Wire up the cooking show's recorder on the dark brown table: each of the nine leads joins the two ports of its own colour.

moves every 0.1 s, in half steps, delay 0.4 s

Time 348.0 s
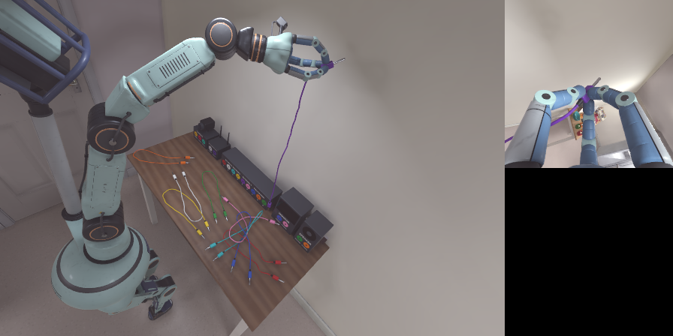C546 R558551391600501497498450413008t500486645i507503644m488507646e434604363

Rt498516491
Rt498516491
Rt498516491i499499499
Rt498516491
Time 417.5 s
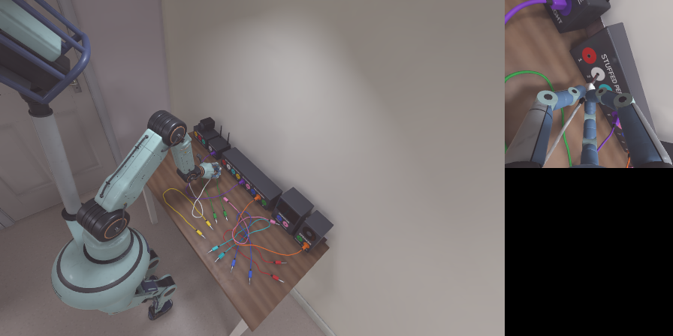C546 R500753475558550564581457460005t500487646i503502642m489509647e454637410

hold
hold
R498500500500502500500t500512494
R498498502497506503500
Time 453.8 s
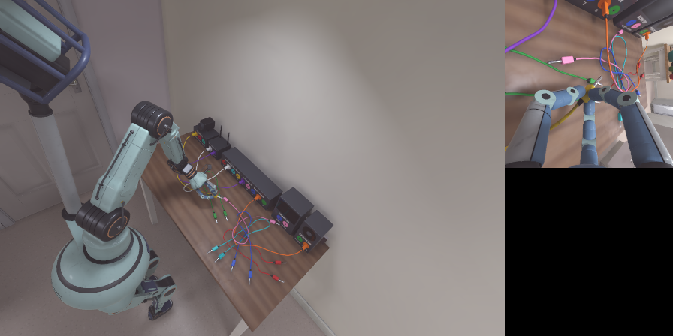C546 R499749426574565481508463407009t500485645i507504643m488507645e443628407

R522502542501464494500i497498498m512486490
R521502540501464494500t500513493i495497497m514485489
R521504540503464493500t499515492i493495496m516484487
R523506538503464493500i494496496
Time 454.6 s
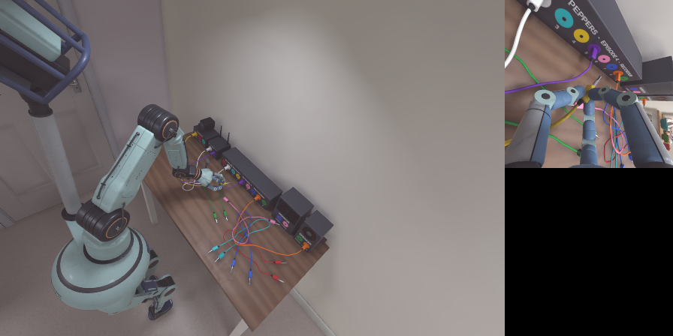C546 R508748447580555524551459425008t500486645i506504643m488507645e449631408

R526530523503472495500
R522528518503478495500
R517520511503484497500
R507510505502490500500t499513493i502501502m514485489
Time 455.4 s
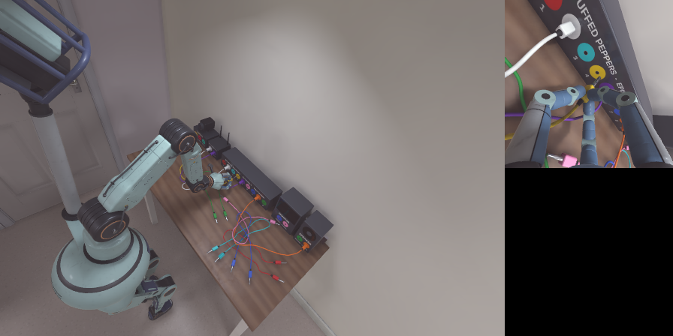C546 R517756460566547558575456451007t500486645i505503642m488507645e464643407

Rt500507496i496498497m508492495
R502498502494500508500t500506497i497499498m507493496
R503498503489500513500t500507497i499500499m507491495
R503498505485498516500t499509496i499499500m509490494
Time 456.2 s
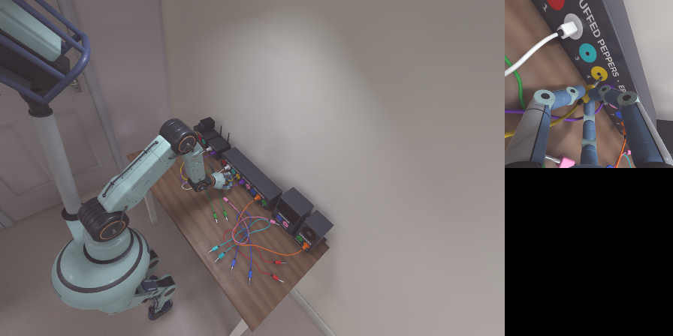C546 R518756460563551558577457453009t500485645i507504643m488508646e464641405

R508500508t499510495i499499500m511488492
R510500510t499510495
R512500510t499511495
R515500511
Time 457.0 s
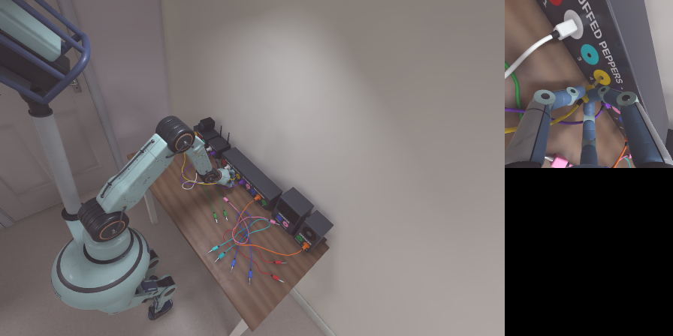C546 R521757464554567550584463460008t500485645i506503642m487507645e463637403

R523500519t499515492i495496497m516486489
R521500520t499516491i494496496m517486488
R518502516t499515492i494496497
Rt499515491
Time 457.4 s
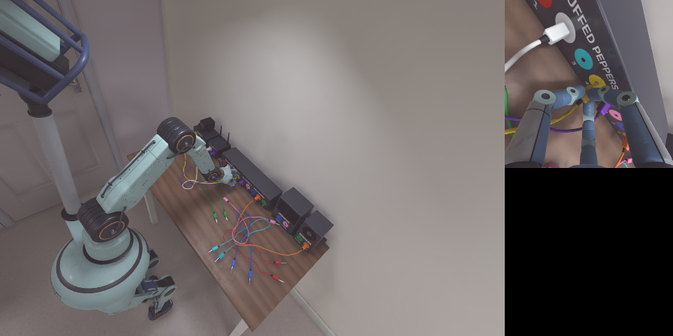C546 R524757466554567550584463460008t500485645i506503642m487507645e464639404

Rt499515492i495497497
Rt499516491i495497497
Rt499516492
Rt499516492i496497498
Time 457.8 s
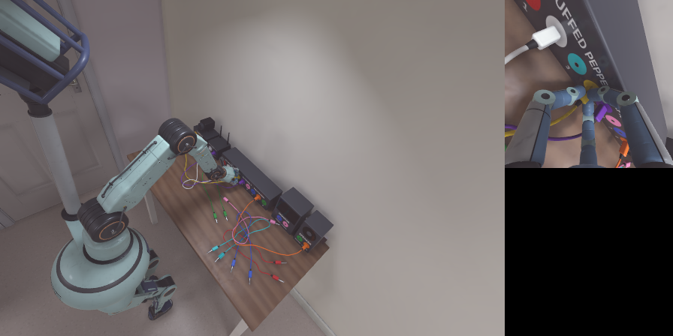C546 R526757468554568550584463460008t500486645i506502641m487506645e464640404

R506502507t499515492
R503502503t499516492
R500502502t499516492
R498502498t499516492m517486488
R498502498t499516491
Rt499513493i499498499m515487490
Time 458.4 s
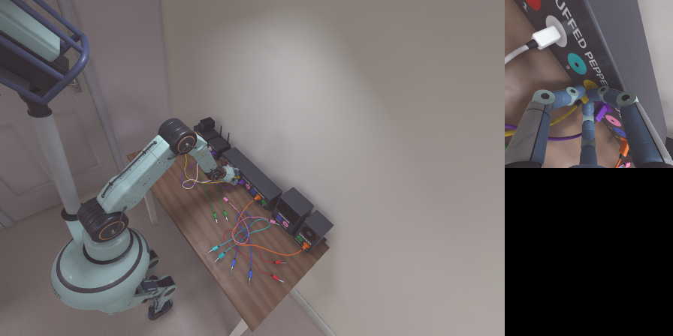C546 R526756468554568550584463460008t500485645i506502642m487506645e464640404

Rt499510495i501500501m512488492
Rt499511495
Rt499511495
Rt499511494
Rt499506497m506493496
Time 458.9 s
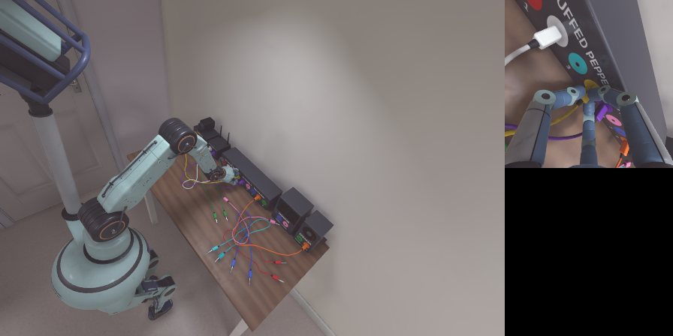C546 R526757468554567551584463459008t500486645i507503642m487507645e464639404

R500500498t500499500m500499500
R495492497t500498500i502501500m498501500
R490478492498498498500t500496500i504502500m496502500
R485468487493492495500t500496500i505503500
R485464487488486494500m497501500
R486466485482480494500t500497501i506504502
R487466480477476491500t500498501i506504503m497501501
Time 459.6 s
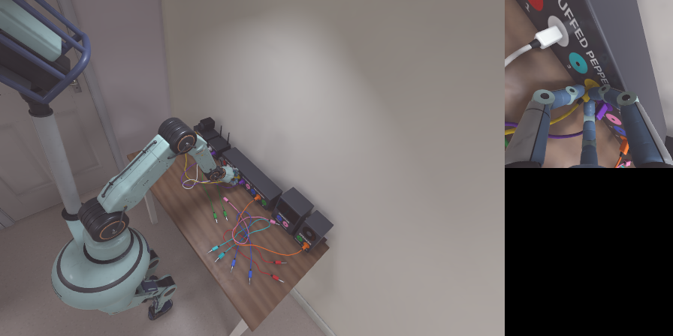C546 R525756467554567550584463460012t500484646i508504643m486509646e464639404

R491468477475474489500t500498501i506504503
R492472473475472491500i504503502
R493478469475474491500t500498500i503502501m499501500
R495480466475474491500
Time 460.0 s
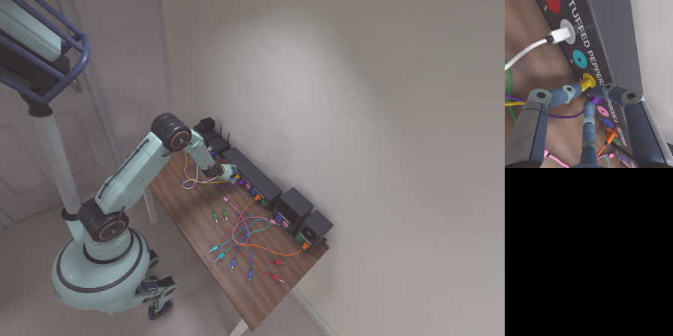C546 R522748464552570550586455474021t500480646i514507644m483510646e460632399

R496484466474474494500t500499500
R498486464474476494500i501501500
R498486464476476493500
R500488463476474495500
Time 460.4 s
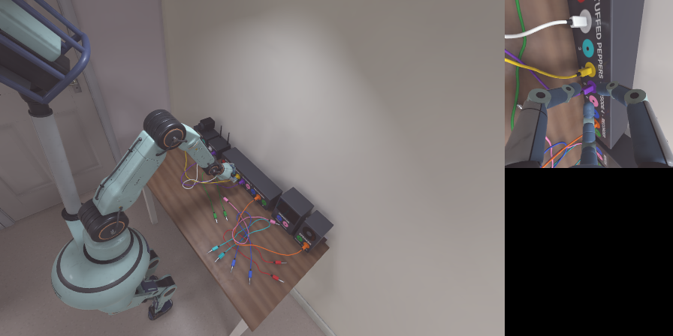C546 R520743458548575546584446500028t500478647i519510646m481511647e457625394

R501488461476474495500
R501490461476474495500
R501490461476474495500
R501492461474474495500
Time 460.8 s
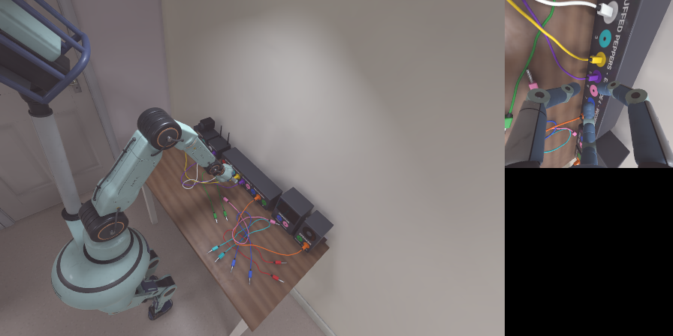C546 R519740451544580541579444523029t500477647i520511646m481511646e455621389

R501492461477474497500
R503492460477474499500
R503494460477472499500
R503494460477472499500
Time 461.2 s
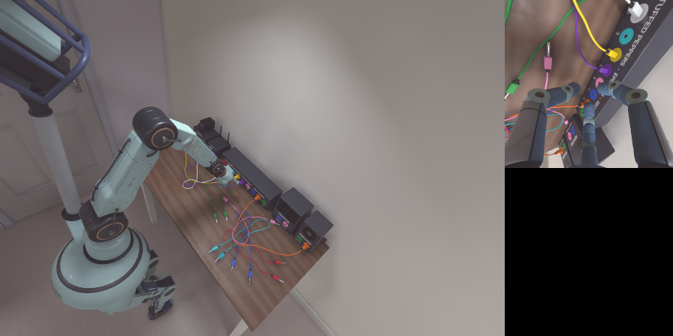C546 R519738441540585534568448551030t500477647i520511646m481511646e453618384

R503496458478472501500
R501496459478472501500
R501498459478472501500
R501500461478472503500
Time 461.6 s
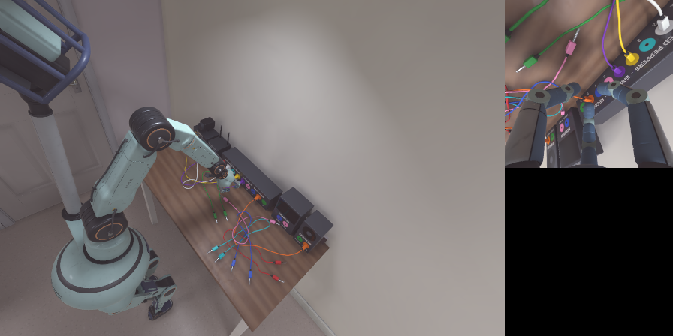C546 R520736432536590527554457572030t500477647i520511646m481511646e452616381

R503500469484478503500
R503498485492490502500
hold
hold
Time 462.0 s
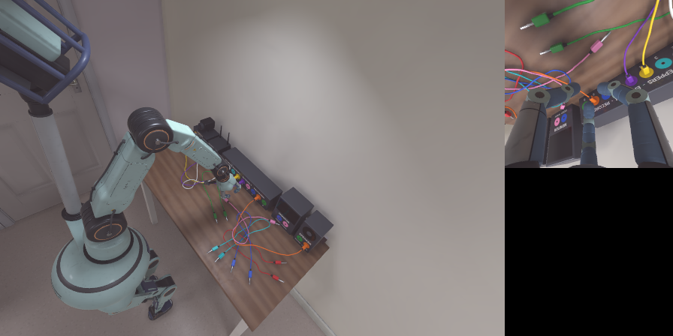C546 R520736423530594518537471588030t500477647i520511646m481511646e452614378

hold
R500502482492488502500
R500502465482476504500
R503502458481472506500
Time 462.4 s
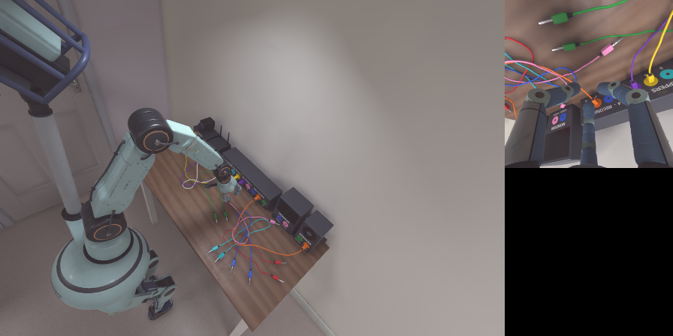C546 R520736420528595515531476592030t500477647i520511646m481511646e452614377

R503502458481472508500
R503504456481472508500
R503506458481472508500
R503506458482470510500
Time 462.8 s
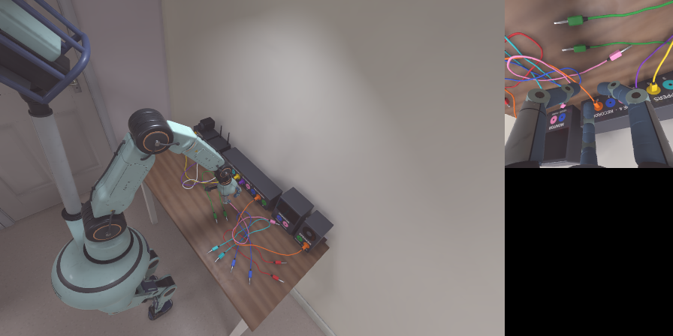C546 R520736416526596512523482596030t500477647i520511646m481511646e453614377

R503506460482472512500
R503508458482472512500
R503510458484472512500
R503510460485472514500
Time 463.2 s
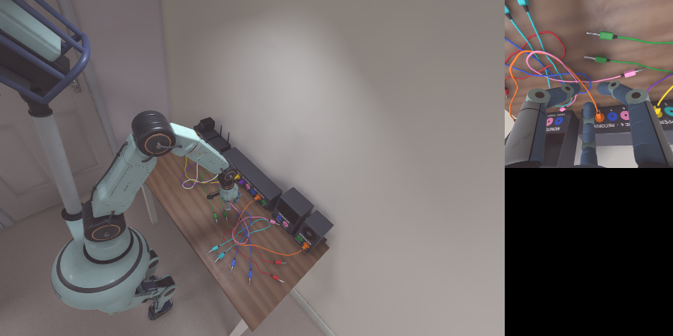C546 R521737406517598502500498600030t500477647i520511646m481511646e455615376

R503510460485472516500
R503510460487472517500
R503512460487472517500
R505512460488472519500
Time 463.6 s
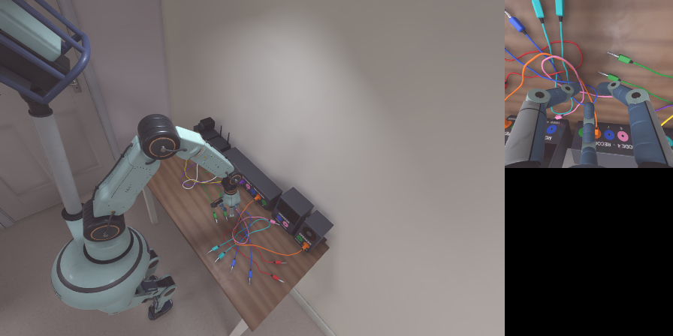C546 R521739397510599494481508598030t500477647i520511646m481511646e458617375

R505514460488472519500
R503514460490472521500
R504514462492472520500
R504516462493472522500
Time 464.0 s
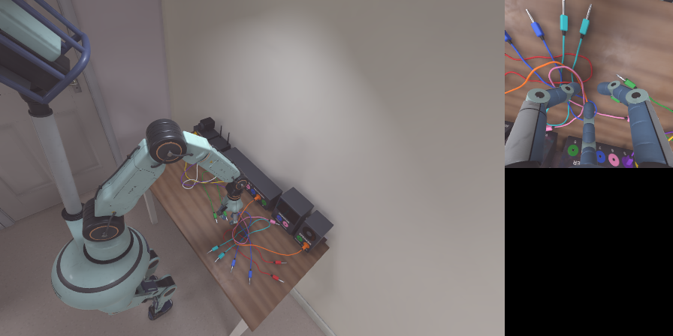C546 R522741387499599483456514589030t500477647i520511646m481511646e463620375

R506516462493474522500
R506516462495476522500
R504518462495474524500
R504520464495474526500
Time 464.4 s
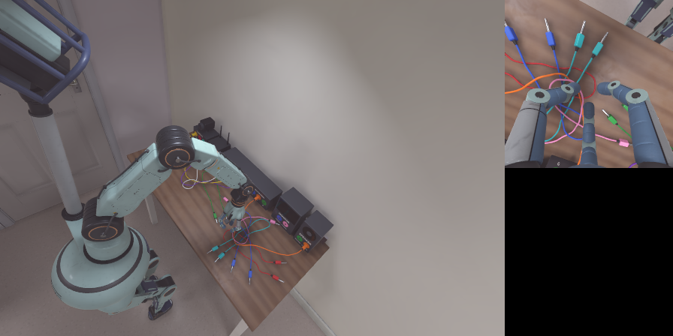C546 R522744379489597476439512578030t500477647i520511646m481511646e469624374

R507524466497474525500
R506528470498474527500
R505532474498474529500
R504536483500474527500
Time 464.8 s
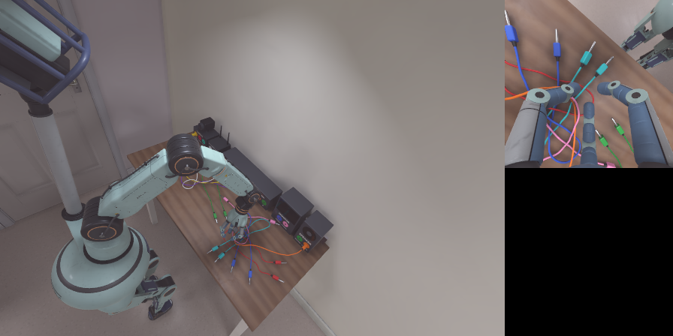C546 R523748370477592468422502562030t500477647i520511646m481511646e476630373

R504538491501476524500
R503536497501480522500
R502528500502486516500
R500518500502492508500
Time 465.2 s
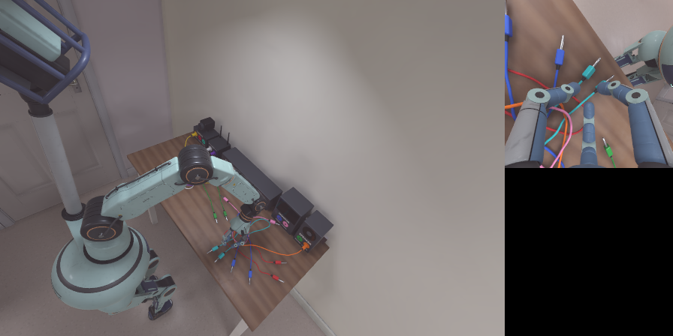C546 R524754364465585461412485546030t500477647i520511646m481511646e484640373

hold
hold
hold
R489500486500498500500
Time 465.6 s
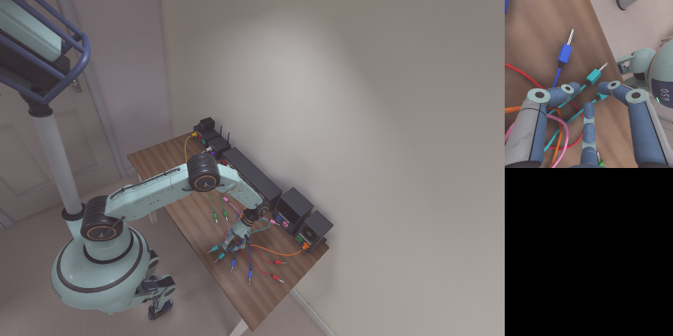C546 R525761363458580456410472533030t500477647i520511646m481511646e490650375

R476502475500496500500
R471506470500496500500
R473512471500496500500
R483520481
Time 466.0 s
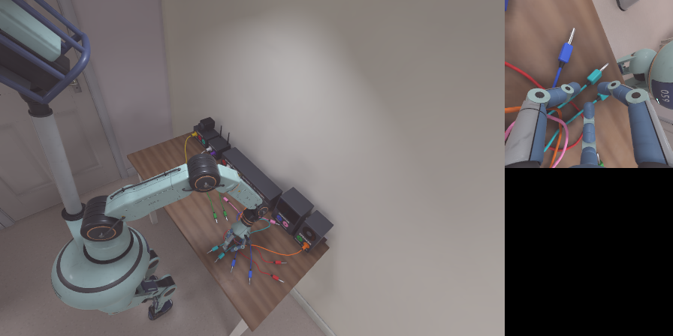C546 R525761363459580456410472533030t500477647i520511646m481511646e491650375

R494524491
R497518497
hold
hold
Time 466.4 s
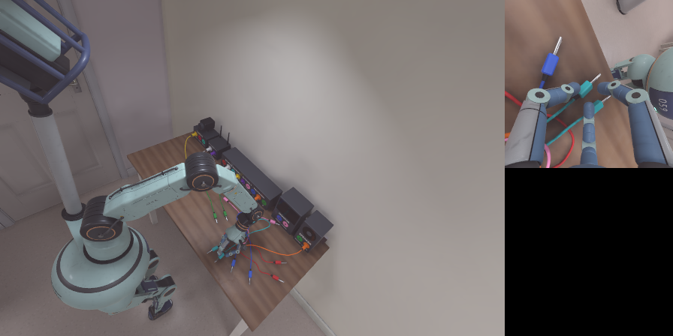C546 R519763356460580455409471530030t500477647i520511646m481511646e489647373

hold
R502502500t500512500i490494500m510494500
R500506500
R500506500t500507500i494497500m505497500
Rt500504496i495497496m506495495
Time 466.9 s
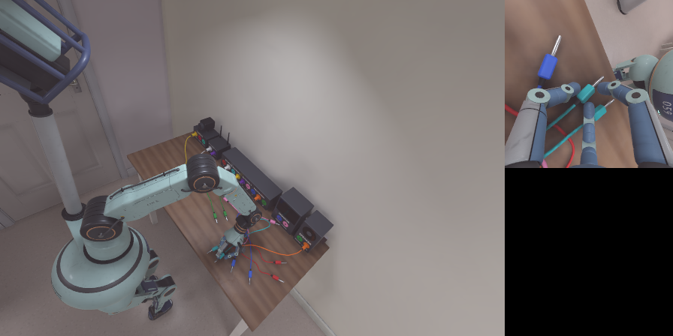C546 R518766356460580455409471530030t500477647i520511646m481511646e490649373

Rt500510493i488493491m513490490
Rt500514491i483490487m517487487
Rt500509495i489495493m508492494
Rm506493496
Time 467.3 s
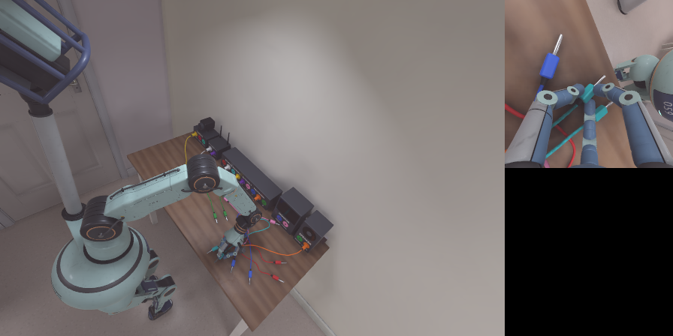C546 R519767356460580455409472530017t500484648i514508648m486510648e491649373

Rm505493498
Rm505493497
R500498500
R500488502500502498500
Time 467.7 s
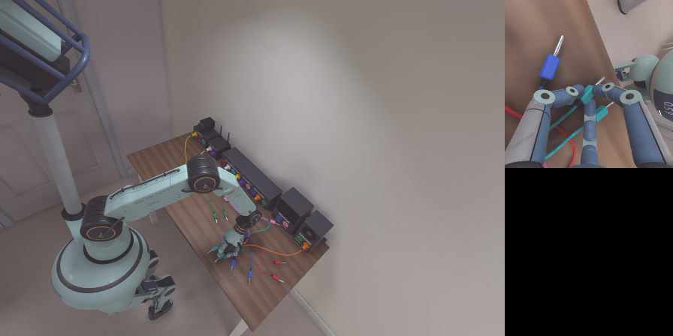C546 R518767355460580455409471530014t500484646i514506645m490508643e491649373

R500476502501508494500
R503460503504520489500
R505446505505530487500t500510495m506492496
R506440507507534484500
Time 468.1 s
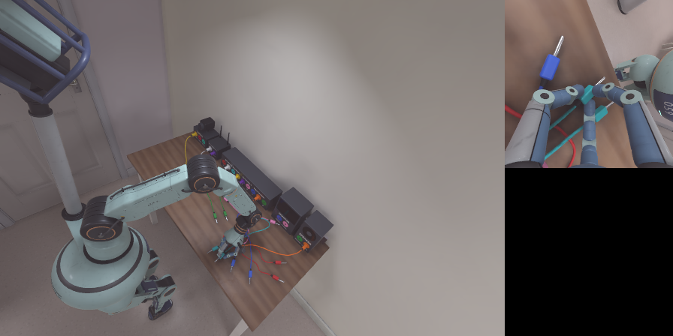C546 R518767355460580455409471530014t500484646i513507645m488508644e491649373

R508442510507534484500
R511444514507534484500
R514446517507534486500t500511495i489495494m506491496
R515446519507532486500t500512494i487494493m508490495
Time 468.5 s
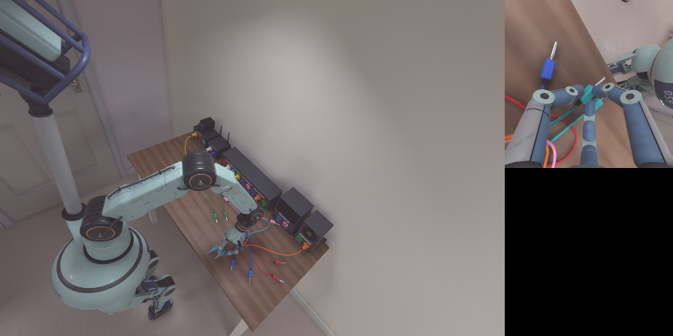C546 R519759357461584462412477542014t500484646i513506645m488508644e487642370

R517448521507532486500t500514493i485493491m510489494
R517448521509532486500t500515492i484492490m511489492
R517450521510530488500
R519448522510530488500m511489493
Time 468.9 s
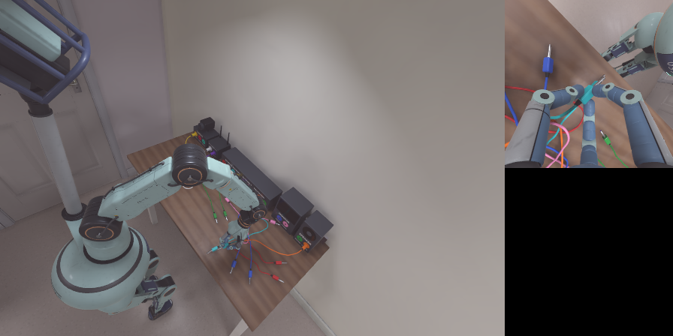C546 R521747360463590477423485562014t500484646i513506645m488507644e481633366

R520450524510530490500
R520450524512530489500
R520452524512530489500
R519450522512530491500
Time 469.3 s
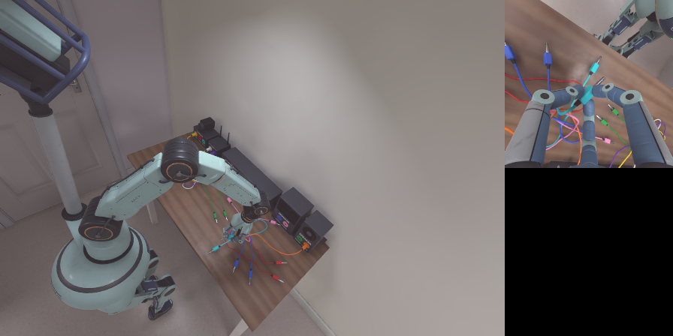C546 R525735365469595491438487577014t500484646i513506645m488507644e475626363

R519448522512528491500
R517448523512528491500
R515448521513528493500
R514446517515528495500
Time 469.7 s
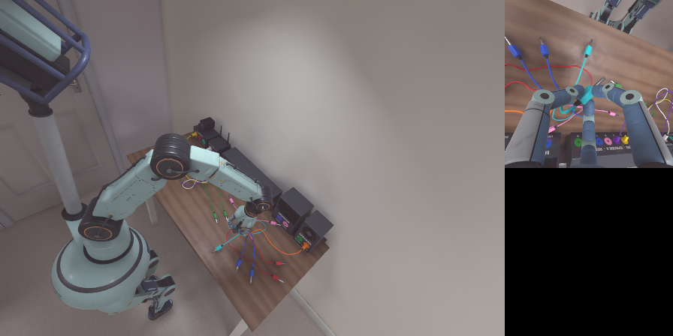C546 R529726370475597503453486587014t500484646i513506645m488507644e469621361

R514446515515528495500
R513444513515528495500
R511444514515528495500
R509444512516526497500
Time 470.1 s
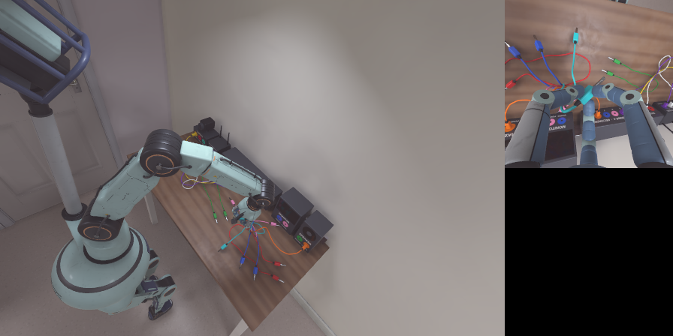C546 R533715375484597516472480594014t500484646i512506645m488507644e464617360

R508444510516526497500
R508442508516526497500
R504442507516526498500
R503442505518526498500i486492491m510488493
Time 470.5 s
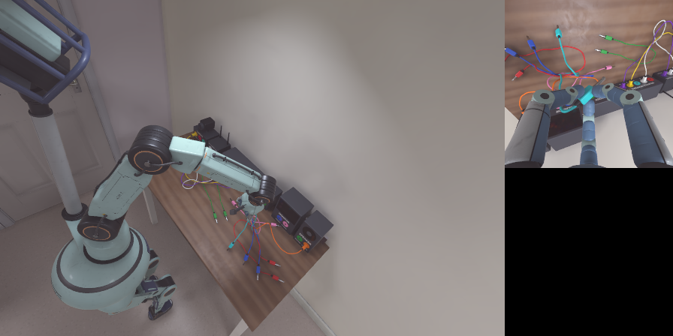C546 R536701380494595531494468595014t500484646i512506645m487507644e459613358

R503440503518526498500
R500442502518524498500
R498442502518524500500
R498440500518524500500
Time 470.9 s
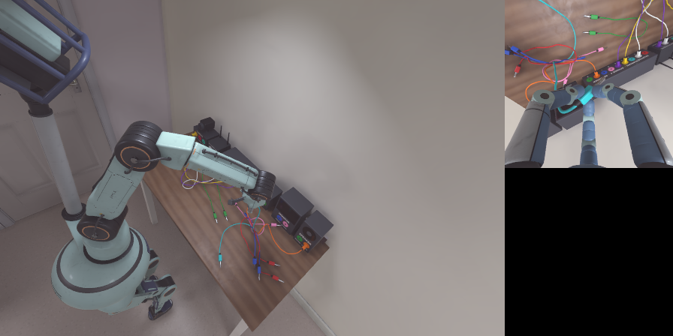C546 R538689382503590543512457590014t500484646i512506645m487507644e453610357

R500446498516522500500
R500466498512514499500
hold
R500498500
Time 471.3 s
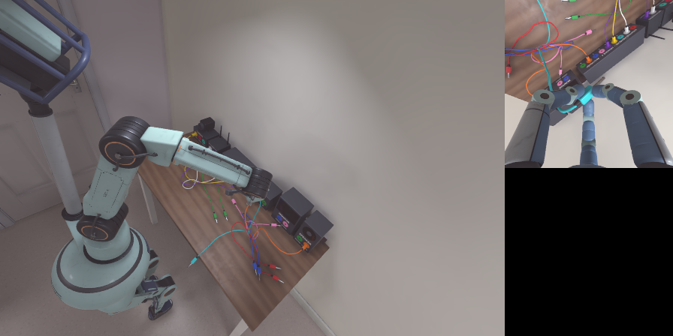C546 R538675383513584553528446579014t500484646i512506645m487507644e446607355

hold
hold
R500496500500502500500t501515492i486491491
R498476500508510500500
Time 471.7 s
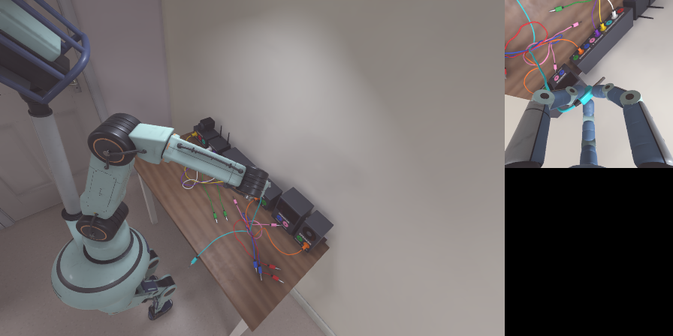C546 R538668383519579558536439571014t500484646i512506645m487507644e442605355

R498452498516518500500
R495442497518522500500
R495440497520522500500
R496440499521520501500
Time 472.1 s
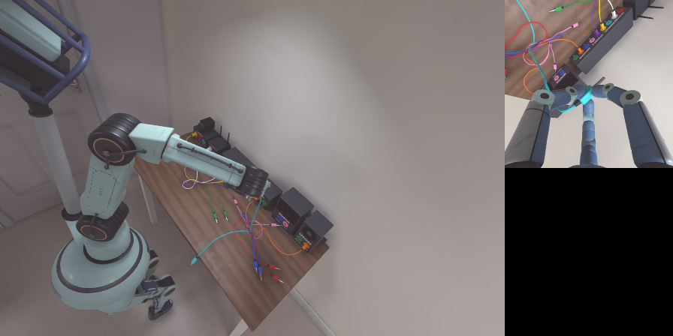C546 R538667383519579559536439570014t500484646i512506645m487507644e441605355

R496440499521520501500t501516491i487491491m510489494
R496440499521520501500
R495442497522518499500
R495442497522516499500
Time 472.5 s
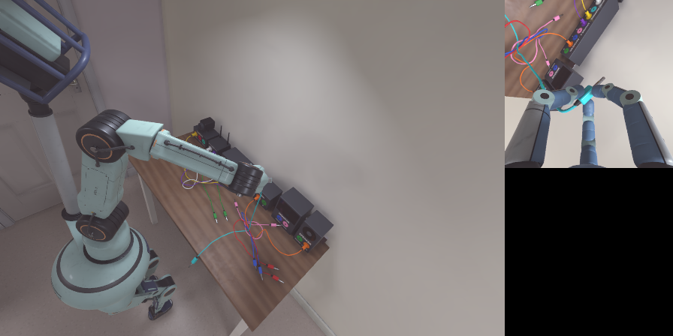C546 R538656383528571565546431556014t500484646i512506645m487507644e435603355

R495442497523516501500
R493442497523516501500
R493442497523514501500
R493442497523514501500
